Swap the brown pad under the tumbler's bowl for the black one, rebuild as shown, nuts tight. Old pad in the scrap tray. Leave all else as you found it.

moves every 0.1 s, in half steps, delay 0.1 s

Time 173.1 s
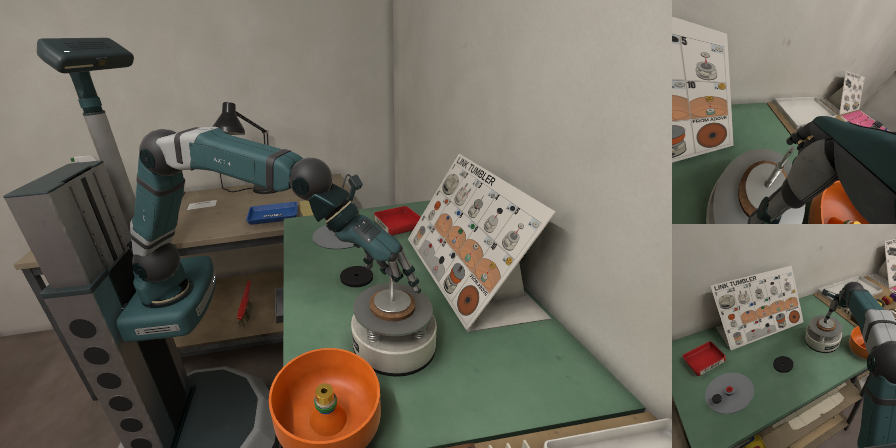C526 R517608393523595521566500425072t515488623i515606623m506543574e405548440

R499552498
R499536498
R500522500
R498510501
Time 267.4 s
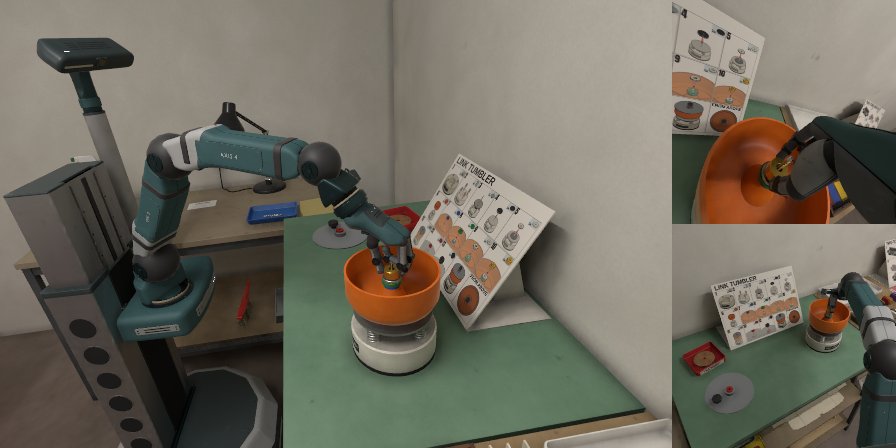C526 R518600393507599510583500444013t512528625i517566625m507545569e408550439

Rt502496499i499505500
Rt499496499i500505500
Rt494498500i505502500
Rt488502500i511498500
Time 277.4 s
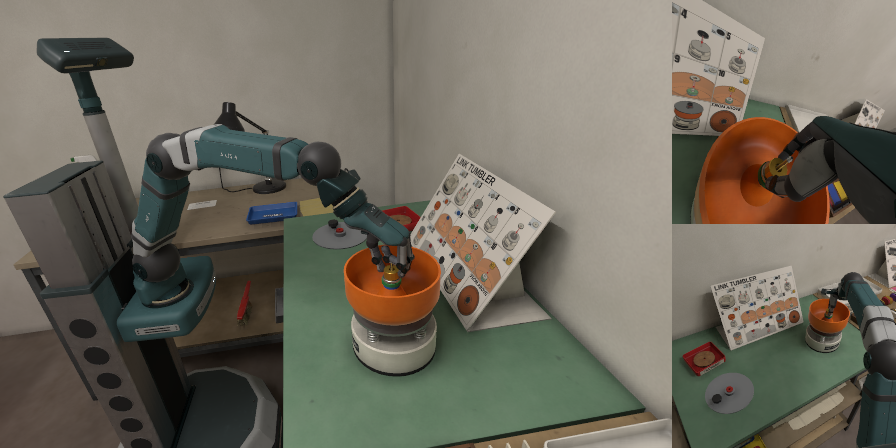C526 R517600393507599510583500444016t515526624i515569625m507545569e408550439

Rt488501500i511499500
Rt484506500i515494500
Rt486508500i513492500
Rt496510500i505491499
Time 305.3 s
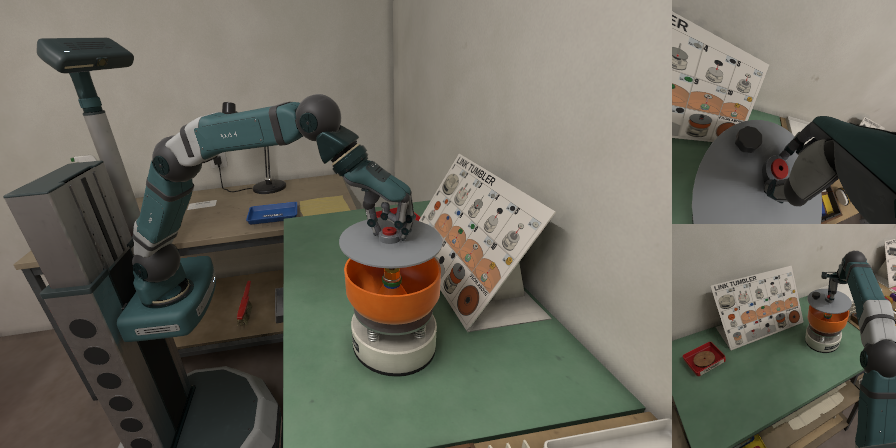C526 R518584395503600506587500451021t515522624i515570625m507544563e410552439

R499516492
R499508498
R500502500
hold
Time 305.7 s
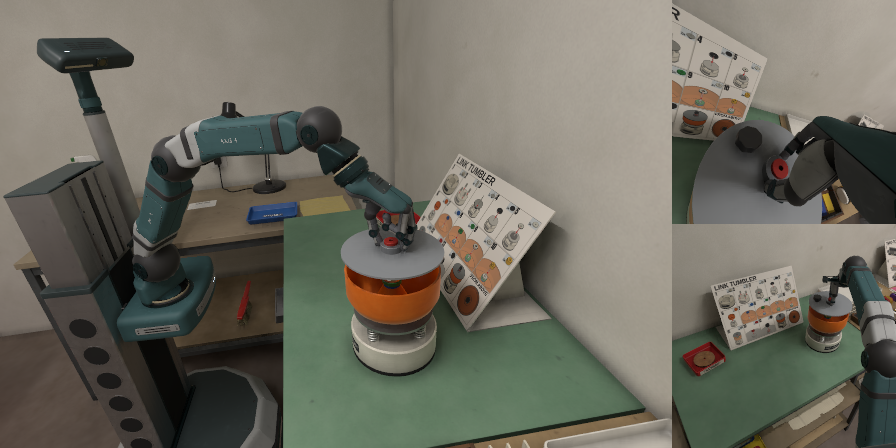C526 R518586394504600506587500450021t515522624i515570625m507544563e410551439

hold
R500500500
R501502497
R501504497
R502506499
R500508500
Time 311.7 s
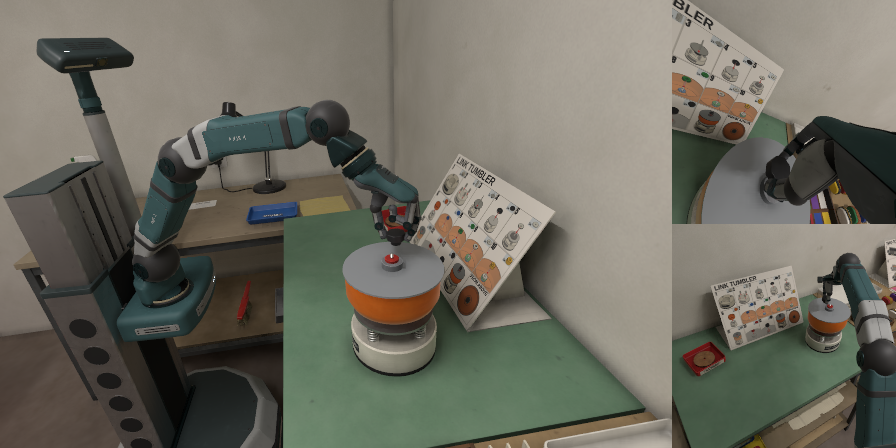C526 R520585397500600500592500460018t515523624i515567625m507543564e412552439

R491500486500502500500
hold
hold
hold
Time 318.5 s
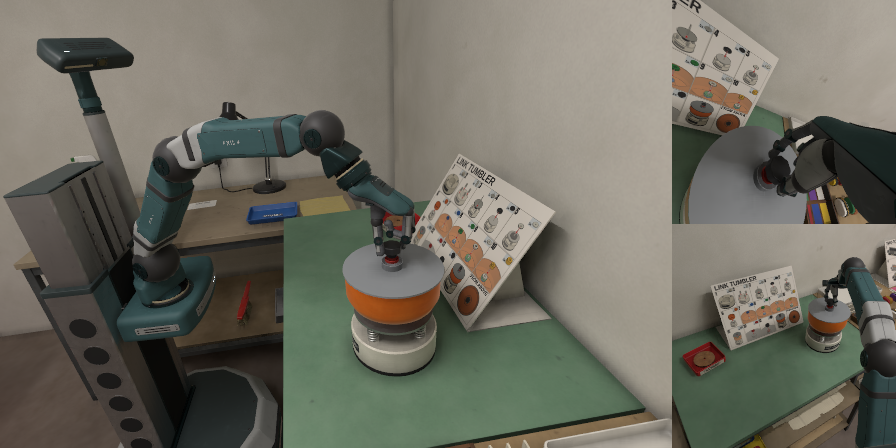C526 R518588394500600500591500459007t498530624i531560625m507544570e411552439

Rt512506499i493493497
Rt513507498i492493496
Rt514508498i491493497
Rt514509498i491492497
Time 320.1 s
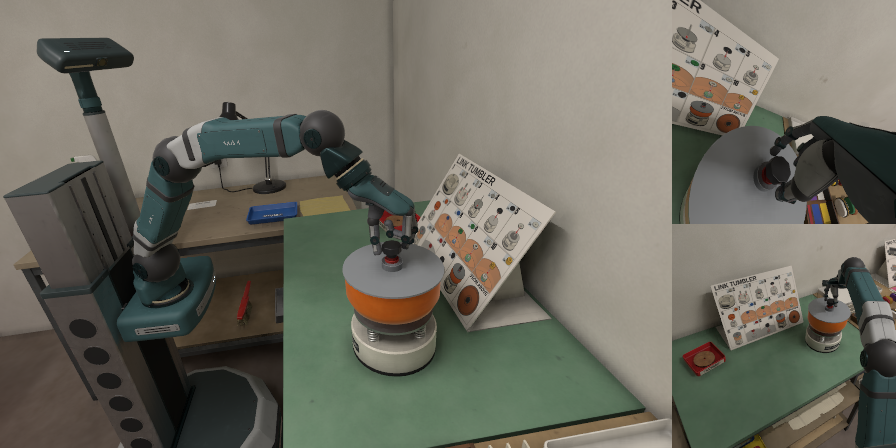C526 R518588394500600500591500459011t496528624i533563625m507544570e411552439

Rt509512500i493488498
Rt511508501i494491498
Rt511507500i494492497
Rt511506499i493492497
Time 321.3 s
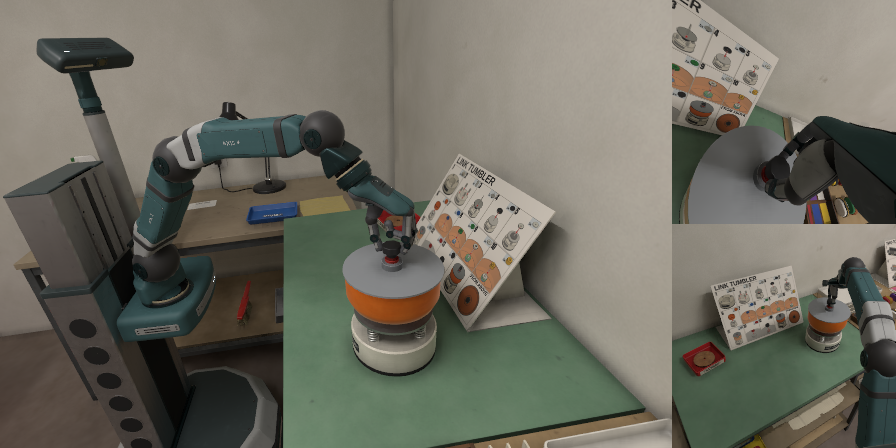C526 R518588394500600500591500459019t515523624i515568625m507544570e411552439

Rt502496500i499504500
Rt497497500i503503500
Rt488500500i511500500
Rt482505500i517495500
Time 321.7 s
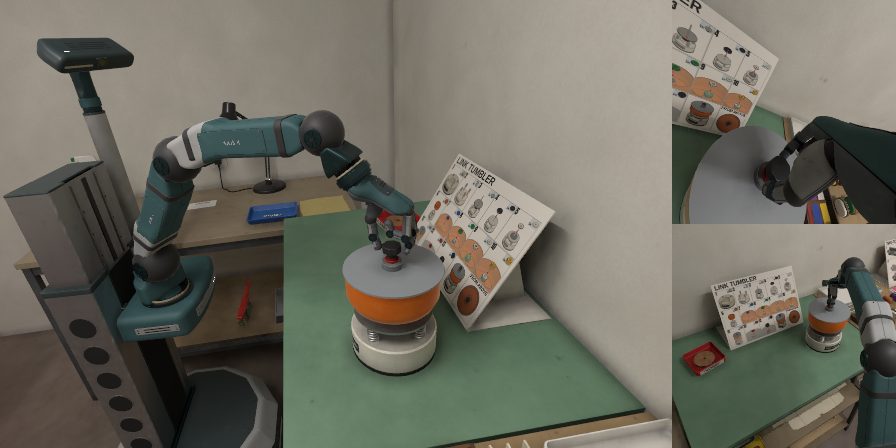C526 R518588394500600500591500459024t512519624i519572626m507544570e411552439

Rt482509500i516491500
Rt490510500i509491500
Rt500512499i500489498
Rt508513499i494488497
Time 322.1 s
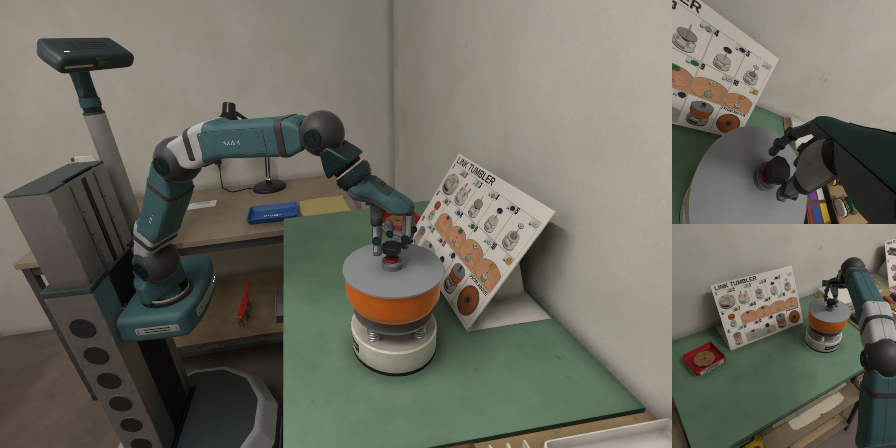C526 R518588394500600500591500459009t496529625i533562625m507544570e411552439

Rt510512499i493488497
Rt511507500i494492498
Ri493492497
Rt512506499i492493497
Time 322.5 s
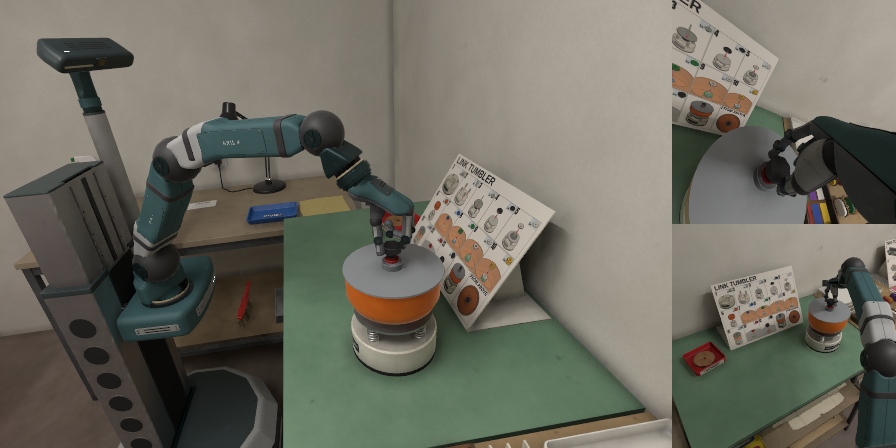C526 R518588394500600500591500459008t499529624i531561626m507544570e411552439

Rt513507498i491493496
Rt515508498i491493497
Rt515509497i491492496
Rt514511497i492490497
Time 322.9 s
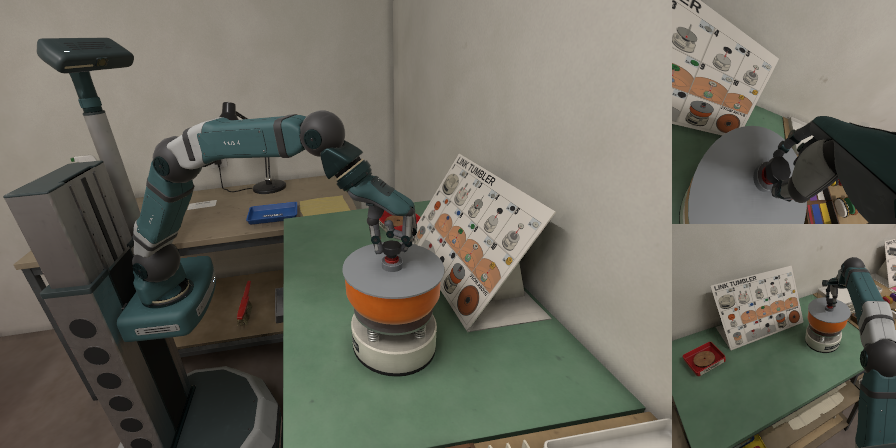C526 R518588394500600500591500459017t507524625i522566626m507544570e411552439

Rt512512497
Rt509513497
Rt504498500i499502500
Rt502496499i499505500
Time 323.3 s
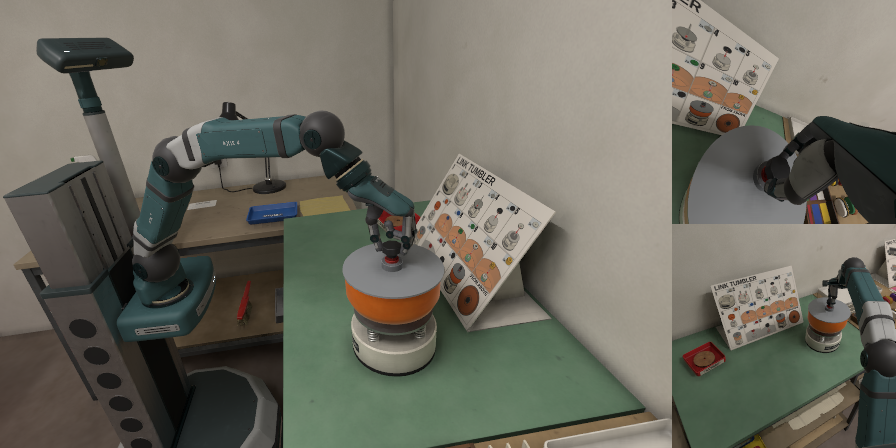C526 R518588394500600500591500459019t515522625i515568625m507544570e411552439

Rt499496500i500504500
Rt492498500i507502500
Rt484503500i515497500
Rt481508500i518492500
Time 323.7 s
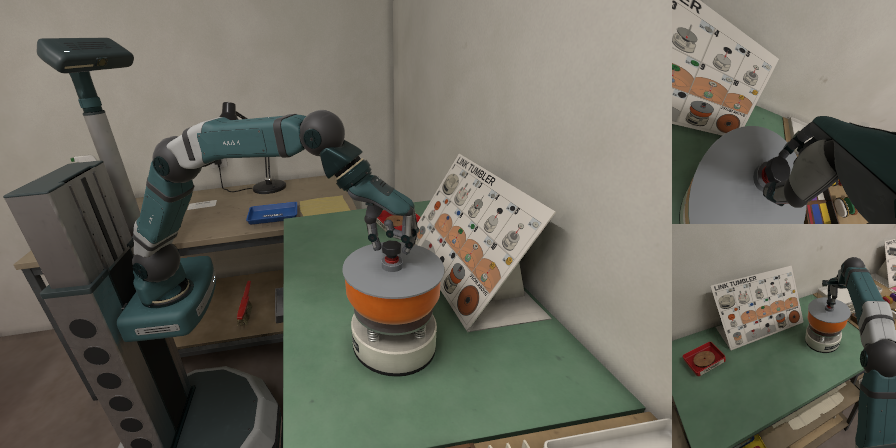C526 R518588394500600500591500459024t509519624i522571626m507544570e411552439

Rt486510500i512491500
Rt496511500i503490499
Rt506513500i496488498
Rt510513499i493488497
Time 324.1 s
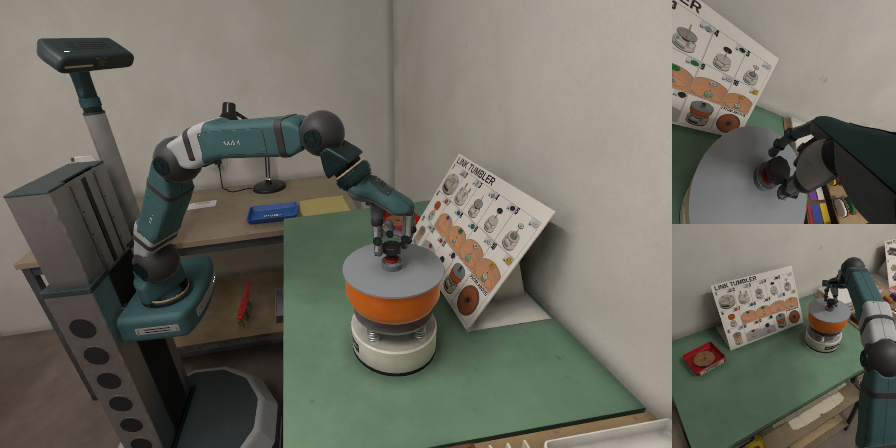C526 R518588394500600500591500459008t497530625i532561625m507544570e411552439

Rt511507500i494491498
Rt511506499i494492497
Rt512506499i493492497
Rt513507498i492493496
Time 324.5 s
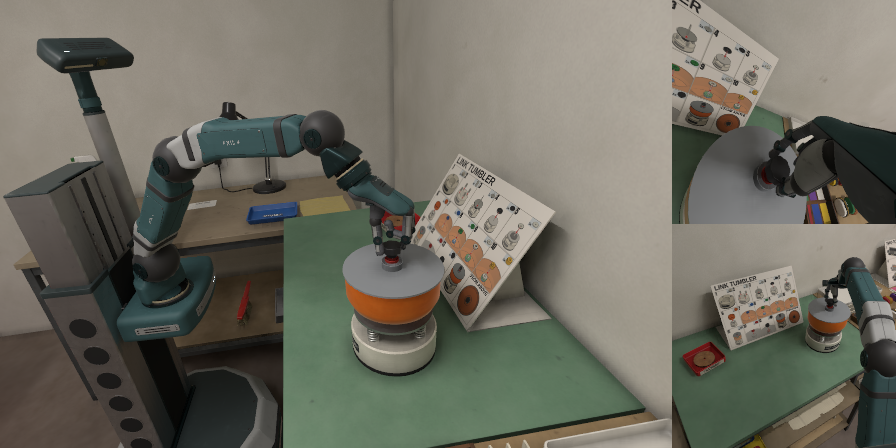C526 R518588394500600500591500459010t500528624i530561626m507544570e411552439

Rt513508498i491493496
Rt514509498i491492497
Rt514510497i492491497
Rt513511497i493490497
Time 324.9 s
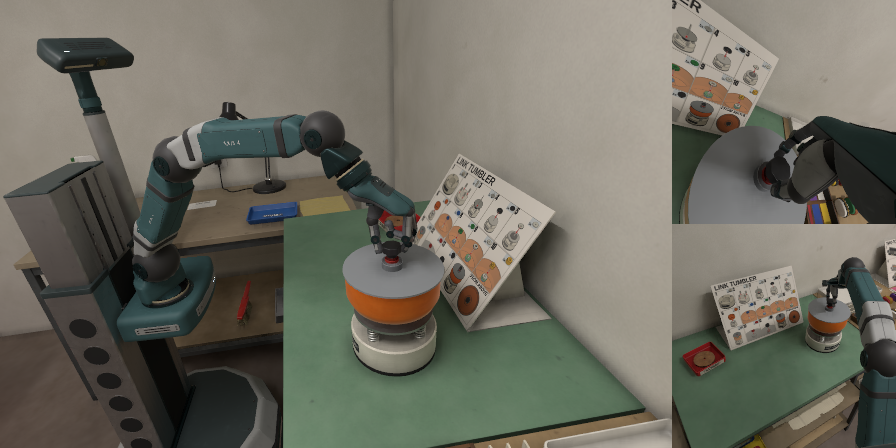C526 R518588394500600500591500459017t508524624i520567626m507544570e411552439

Rt511513497
Rt506500500i497501500
Rt504497500i499504500
Rt502496500i500504500
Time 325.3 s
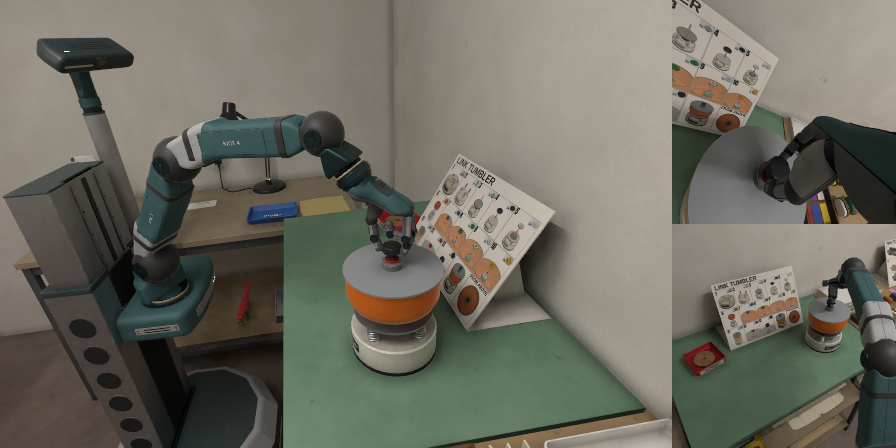C526 R518588394500600500591500459021t516521624i514569626m507544570e411552439

Rt495497500i504503500
Rt486501500i512499500
Rt481506500i518494500
Rt483509500i516491500
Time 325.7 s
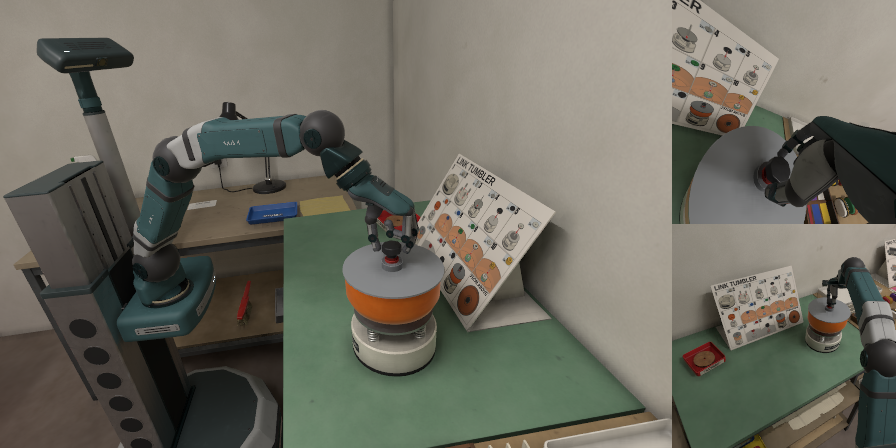C526 R518588394500600500591500459022t504521625i526570626m507544570e411552439

Rt492510499i507491499
Rt502512499i498489498
Rt509513499i493488497
Rt511508500
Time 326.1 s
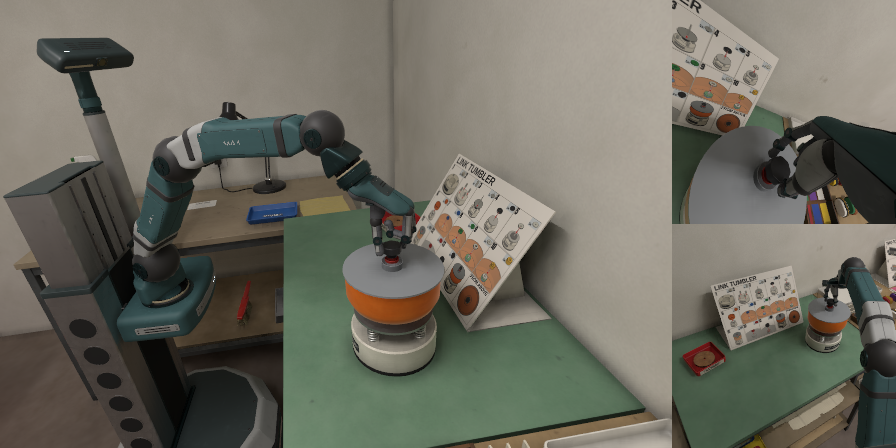C526 R518588394500600500591500459007t497531624i532560625m507544570e411552439

Ri494492498
Rt511506500i493492498
Rt512506499i492493497
Rt513507498i491493496
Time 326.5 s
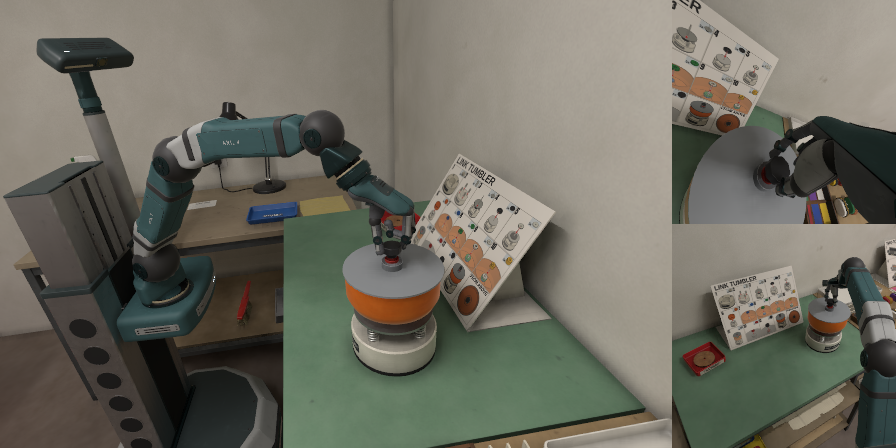C526 R518588394500600500591500459011t500528624i529562626m507544570e411552439

Rt514508497i491492496
Rt514509497i492491496
Rt513511497i493490497
Rt512512497
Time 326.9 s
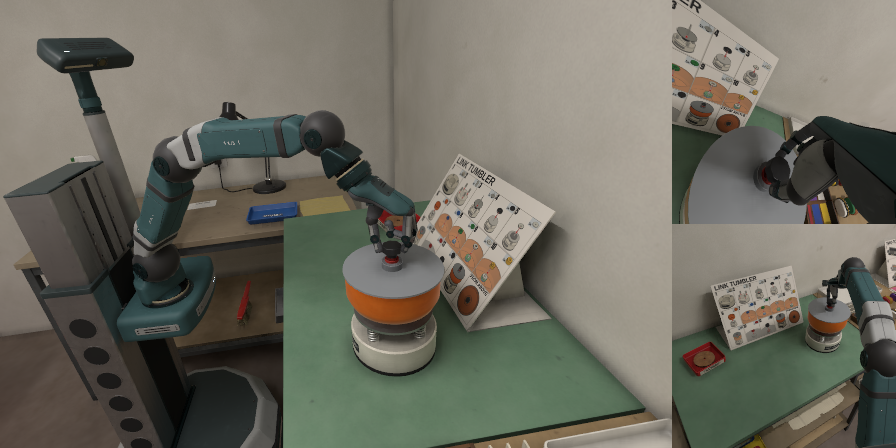C526 R518588394500600500591500459018t510523624i518567625m507544570e411552439

Rt506500500i496501500
Rt504498500i498503500
Rt503496500i499504500
Rt499497500i502503500
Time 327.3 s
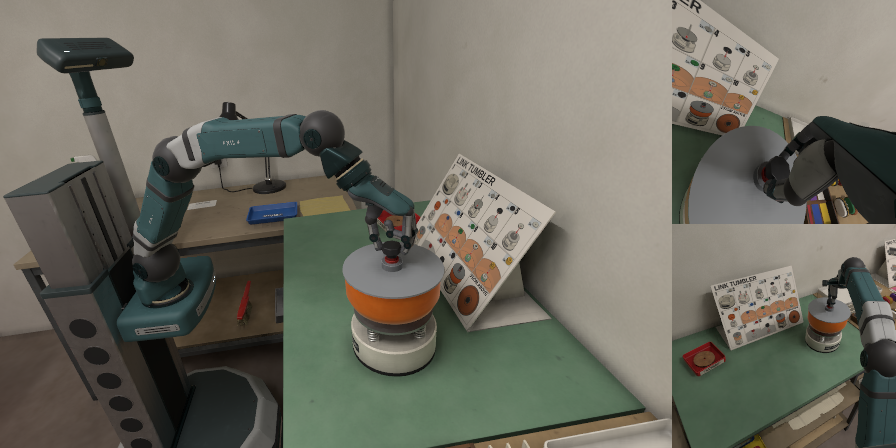C526 R518588394500600500591500459022t516521624i514570625m507544570e411552439

Rt490499500i509501500
Rt482504500i516496500
Rt481509500i517492500
Rt488510500i511491500
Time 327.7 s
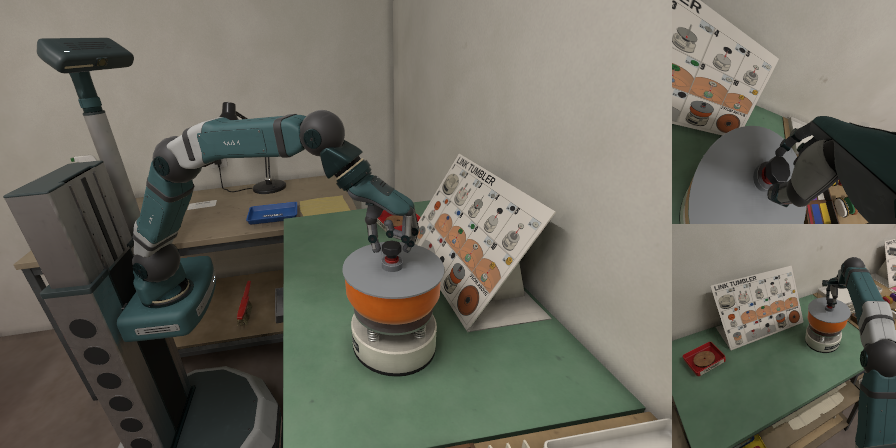C526 R518588394500600500591500459019t500522625i530568626m507544570e411552439

Rt499511500i502490499
Rt507512499i495488497
Rt510512499i493488497
Rt510507500i494491498
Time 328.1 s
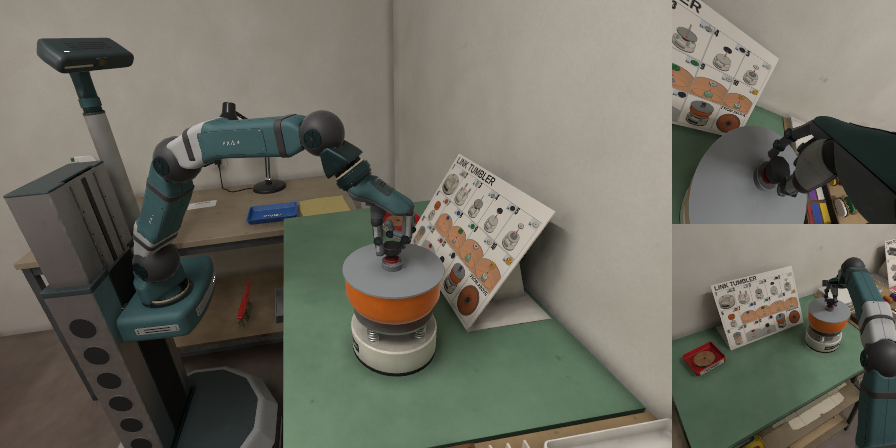C526 R518588394500600500591500459006t498531624i532560625m507544570e411552439

Rt510506500i493492498
Rt512506499i493493497
Rt513507498i492493496
Rt514508498i491493496
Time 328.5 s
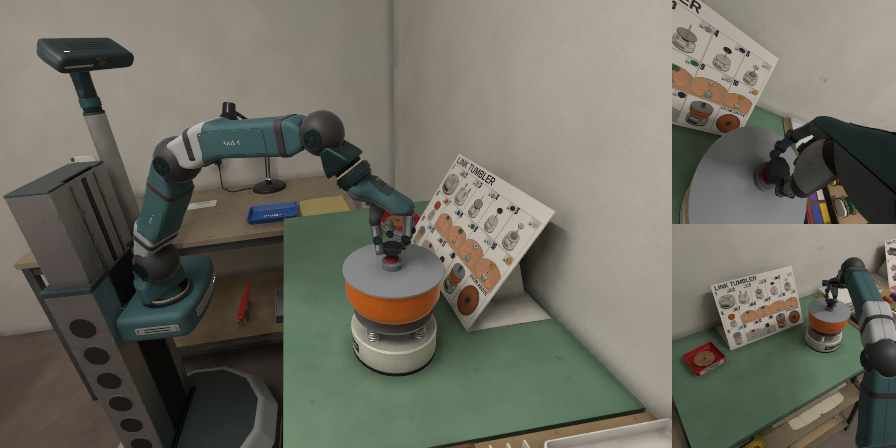C526 R518588394500600500591500459011t501527624i528563625m507544570e411552439

Rt515509498i491492497
Rt514510497i491491497
Rt513512497
Ri497489497
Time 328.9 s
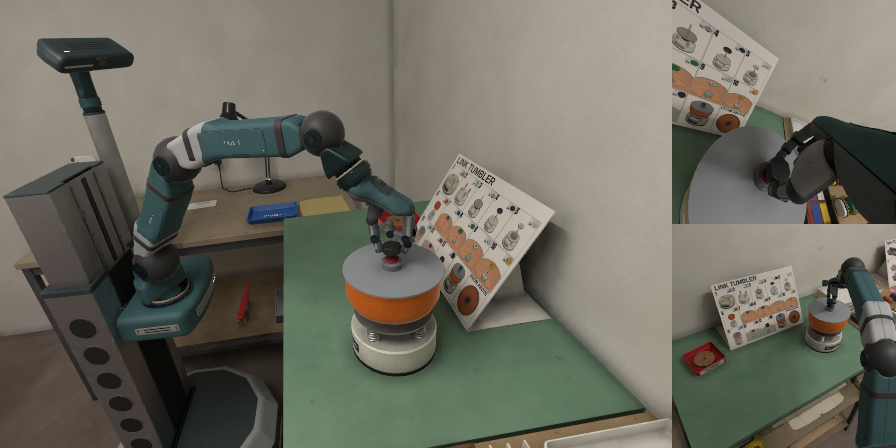C526 R518588394500600500591500459018t512523624i517567625m507544570e411552439

Rt505499500i498502500
Rt503496499i498505500
Rt501496500
Rt494498500i506502500
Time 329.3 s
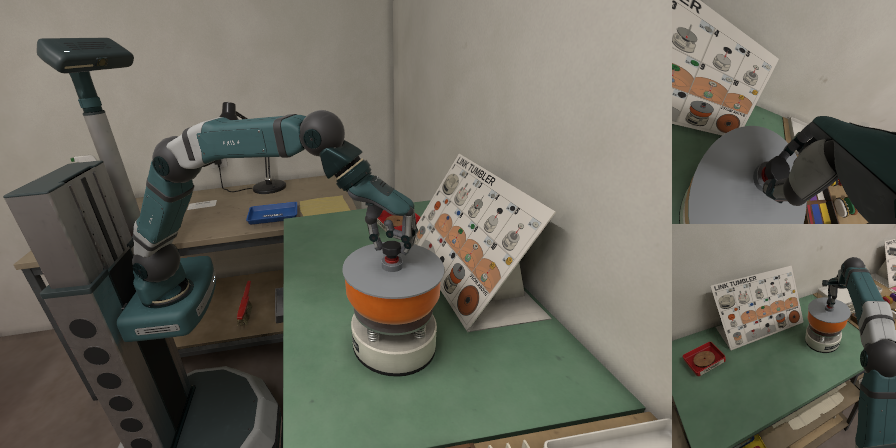C526 R518588394500600500591500459023t516520624i514571625m507544570e411552439

Rt485502500i514498500
Rt481508500i519493500
Rt484510500i513491500
Rt494510500i505490499
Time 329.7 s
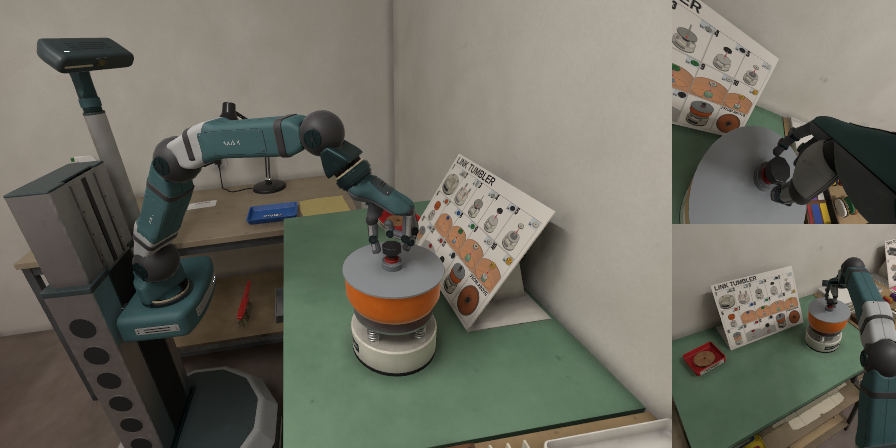C526 R518588394500600500591500459016t497524625i533566626m507544570e411552439

Rt504512499i497489498
Rt509513499i493488497
Rt511508500
Rt511506500i494492498
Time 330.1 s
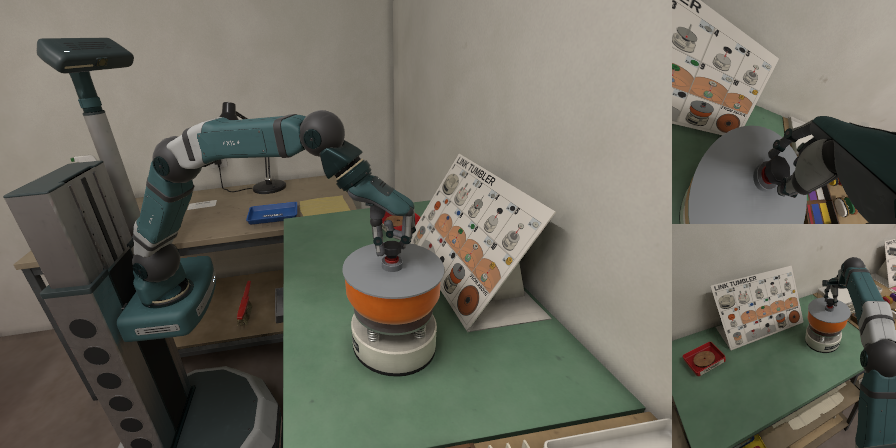C526 R518588394500600500591500459007t498531624i532560625m507544570e411552439

Rt511506499i493493497
Rt512506499i492493497
Rt513507498i491493496
Rt514508498i491492497
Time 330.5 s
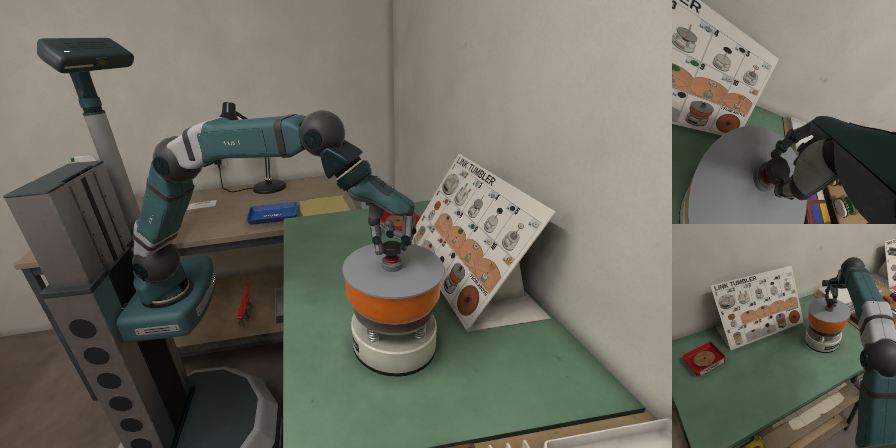C526 R518588394500600500591500459013t502526624i526564626m507544570e411552439

Rt514510497i492491496
Rt513511497i493490497
Rt511513497
Rt506500500i497501500
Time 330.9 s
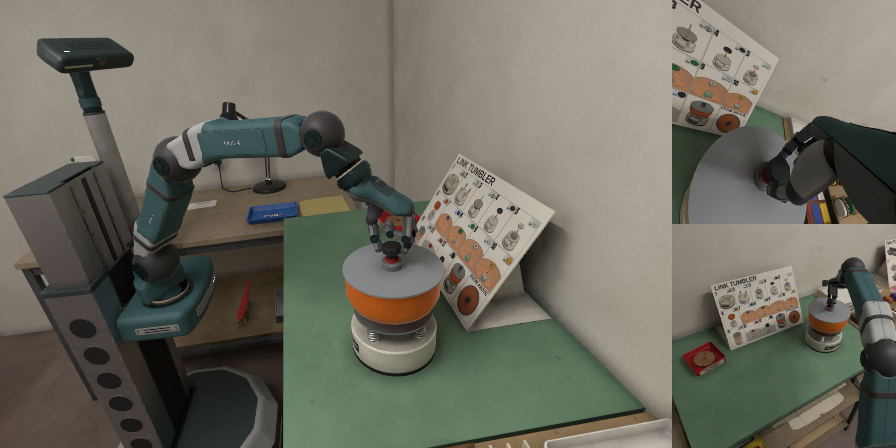C526 R518588394500600500591500459019t513523624i515568625m507544570e411552439

Rt504497500i499503500
Rt503496500i500504500
Rt497497500i503503500
Rt488500500i511500500
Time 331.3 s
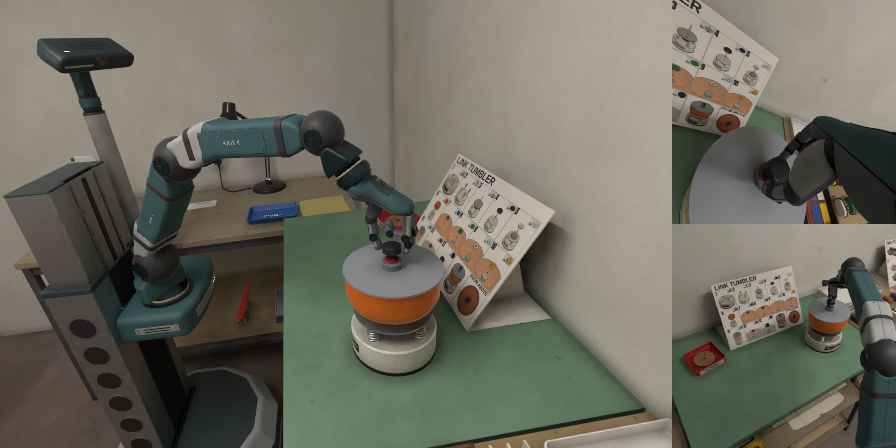C526 R518588394500600500591500459024t516519624i515572625m507544570e411552439

Rt481505500i517495500
Rt481509499i516491500
Rt490510499i509491499
Rt501512500i500489499
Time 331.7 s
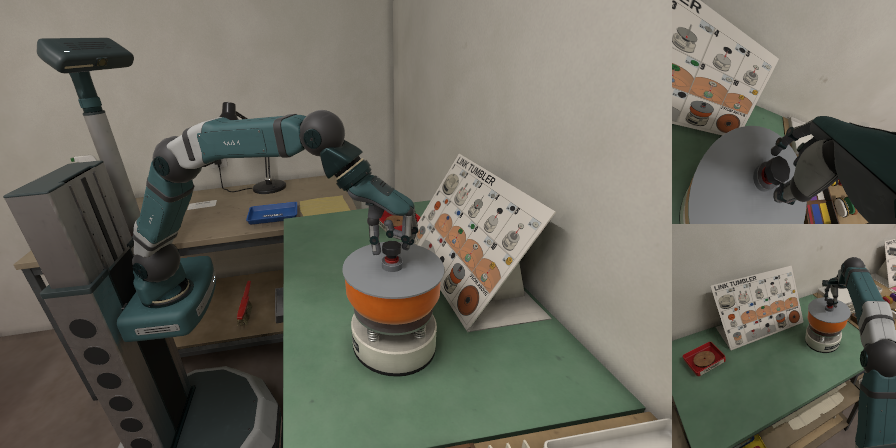C526 R518588394500600500591500459013t495526624i534564625m507544570e411552439

Rt508513500i494488498
Rt510512499i493488497
Rt511507500i494492497
Ri493492497
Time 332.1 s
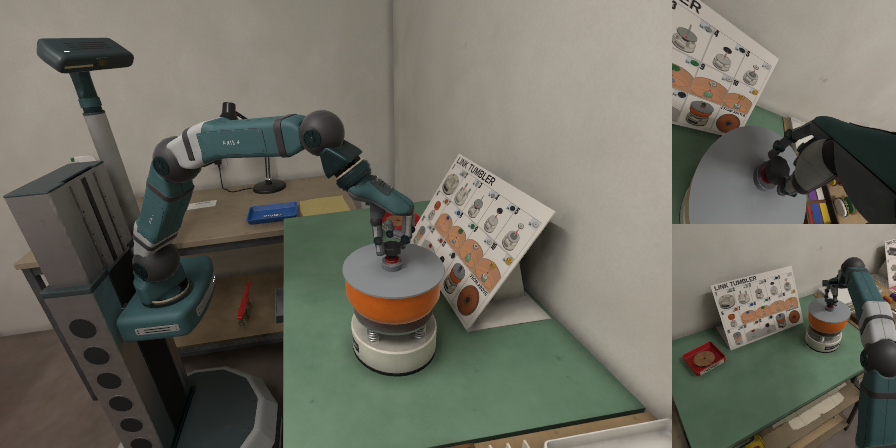C526 R518588394500600500591500459007t498531624i532560625m507544570e411552439

Rt512506499i492493497
Rt513506498i491493496
Rt514507497i491493496
Rt515509497i492492496
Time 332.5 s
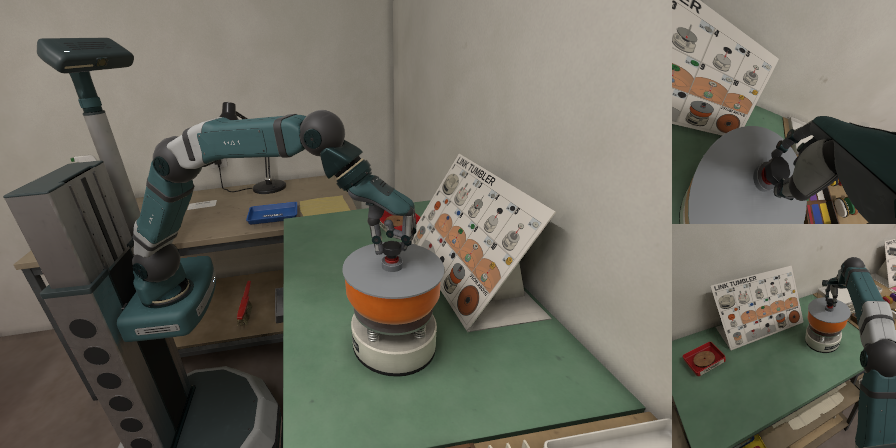C526 R518588394500600500591500459015t504525624i525565625m507544570e411552439

Rt514511497i492490497
Rt512512497
Rt510513497
Rt504498500i498502500
